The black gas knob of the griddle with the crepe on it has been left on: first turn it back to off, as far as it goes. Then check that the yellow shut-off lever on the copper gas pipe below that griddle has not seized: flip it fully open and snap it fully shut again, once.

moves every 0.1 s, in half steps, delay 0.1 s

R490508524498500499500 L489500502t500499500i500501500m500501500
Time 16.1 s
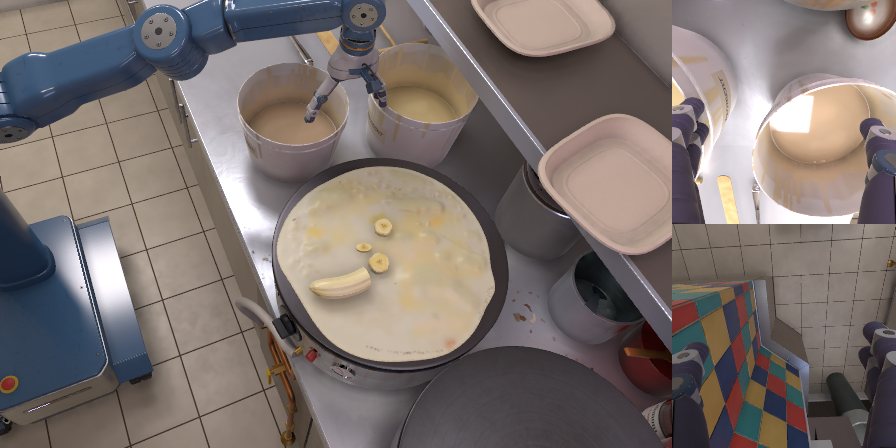C559 R335686230500600501591500541126t500425646i512574647m488574647e301648305 L527697429500600500409500459126t500575645i512426647m488426646e449662430

R488508528 L487490493503500499500t500488500i500512500m500512500
L485478478505500498500i500512500m500512500
L480460455508498494500t500489500i500511500m500511500
L475444432511498493500t500493499i500510499m500511499
L472438416514498490500t500494500i500511500m500511500
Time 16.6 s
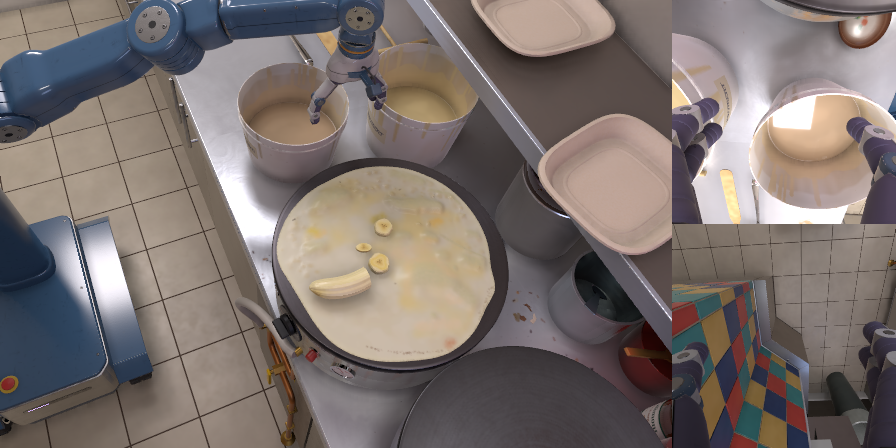C559 R335686231500600500591500541126t500425646i512574647m488574647e300643308 L526689419503600506409505458104t500561646i512440647m488440647e447656427

L471442414515498488500t500494500i500511500m500511500
L468446415515496488500t500494500i500512500m500512500
L466450414515496486500t500493500i500512500m500512500
L464456409516496484500t500492500i500512500m500512500
L460462410516498484500t500491500i500512500m500512500
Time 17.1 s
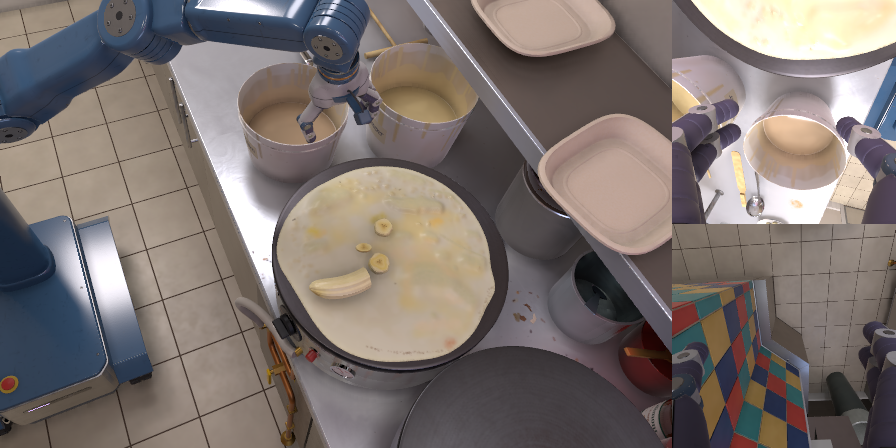C559 R335686231500600500591500541126t500425646i512574647m488574647e300643308 L521674395515596522413523457077t500552646i512458647m488458647e441643417

L458468407517498483500t500491500i500512500m500512500
L456476408515496480500t500491500i500505500m500505500
L454486408516496478500t500491500i500505500m500505500
L454494408516496478500t500489500
L454502408515496476500t500498500i500503500m500503500
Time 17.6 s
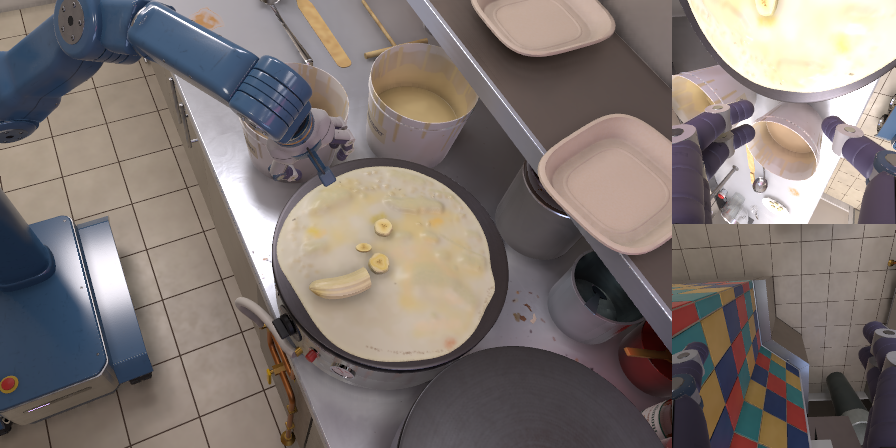C559 R335686231500600500591500541126t500425646i512574647m488574647e300644308 L511668368531587538420546461053t500538646i512468647m488468647e432634403

L450512406517498474500t500491498i500510498m500509498
L449524410518498472500t500496499i500503499m500503499
L451534415516498472500t500487497i500508498m500508498
L452546420517498470500t500499501i500495501m500496501
L454554425517498470500
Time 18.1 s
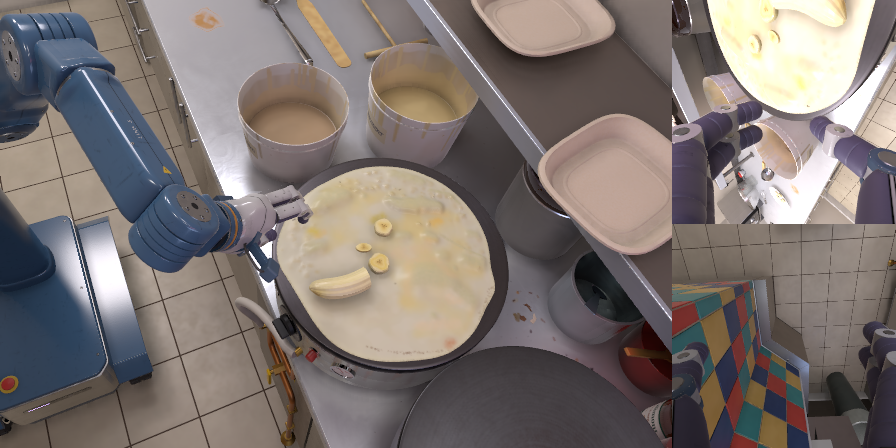C559 R335686231500600500591500541126t500425646i512574647m488574647e300644308 L498676341553565554439574471038t500529644i512474646m488474646e421631383

L457564430516500467500
L462570438516502467500
L466576446516504467500i500499500
L470580453516504467500
L475580462513506469500
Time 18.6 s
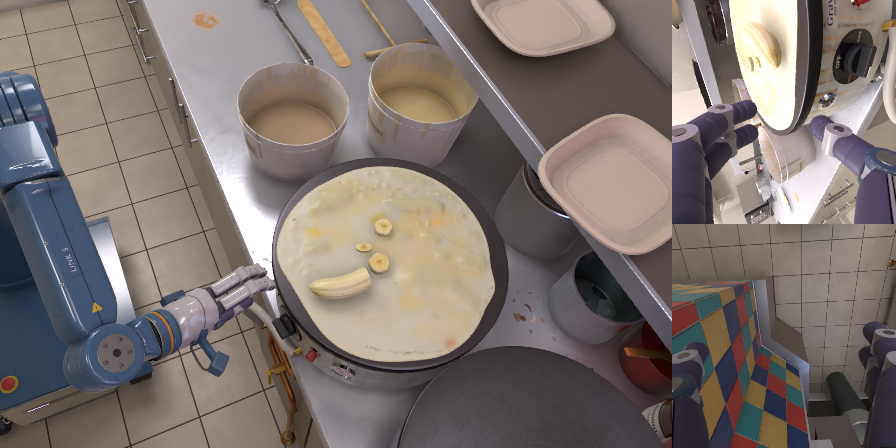C559 R335686231500600500591500541126t500425646i512574647m488574647e300643308 L489696324571537560465592485044t500531646i512469647m488470647e412641361

L480582467513508469500
L482584473514508467500
L486580478512510466500
L489574483509510469500
L491560490507510475500
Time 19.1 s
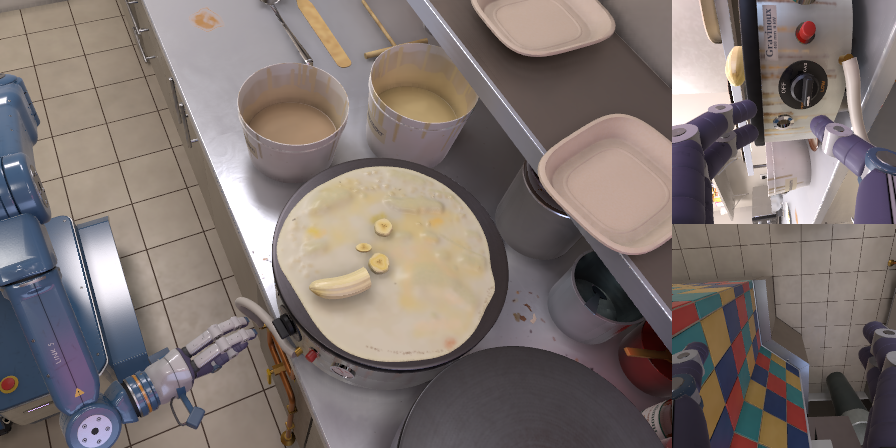C559 R335686231500600500591500541126t500425646i512574647m488574647e300643308 L486715316581510557490599497044t500531646i512469647m488470647e409660346

L493544495505508480500
L496528501505506487500
L497516503503504492500
hold
hold
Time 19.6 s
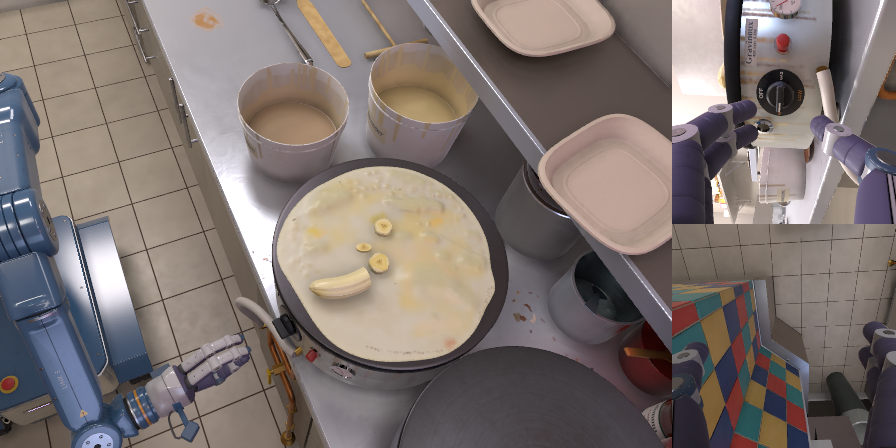C559 R335686231500600500591500541126t500425646i512574647m488574647e300644308 L486723315585499553502600500044t500531646i512469647m488470647e409669343

hold
hold
hold
L498496506
hold
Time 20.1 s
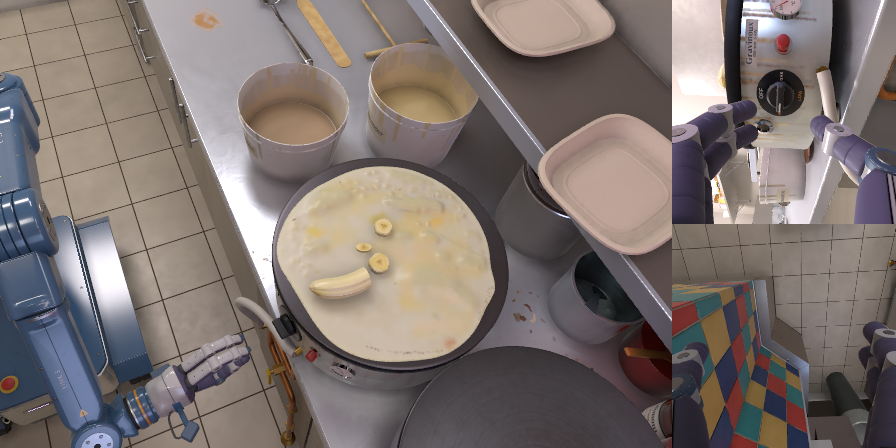C559 R335686231500600500591500541126t500425646i512574647m488574647e300644307 L486723315585499553501600500044t500531646i512469647m488470647e409669343

L498496506
hold
hold
L513494517t500492500i500507500m500507500
L530492530t500488500i500512500m500511500
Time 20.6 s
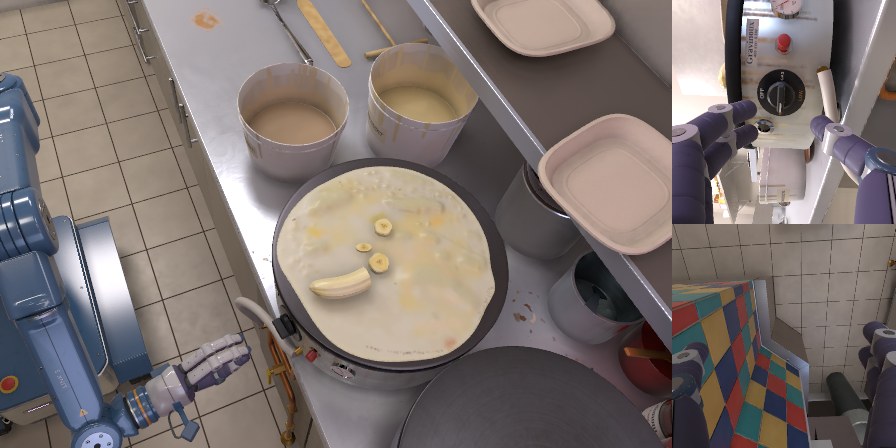C559 R335686231500600500591500541126t500425646i512574647m488574647e300644308 L488722317585499553501600500039t500528646i512472647m488473647e409668344

L544492539t500497500i500501500m500501500
L549494541t500493498i500506499m500506499
L543494534498498499500t500497500i500505500m500504500
L533496526t500491497i500508498m500507498
L521496520500500500500t500485495i500512497m500512497
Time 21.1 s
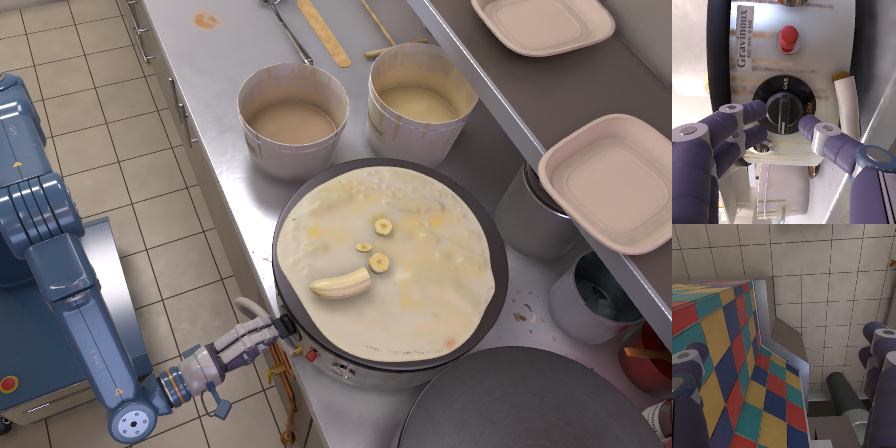C559 R335686231500600500591500541126t500425646i512574647m488574647e300644308 L499722324584499554501600499019t500518644i512482646m488481646e418667349

L511496517t500500501i500501501m500501501
L503496510t500498500i500503500m500503500
Lt500508503i500495502m500496502
Lt500500502i500502501m500502501
hold
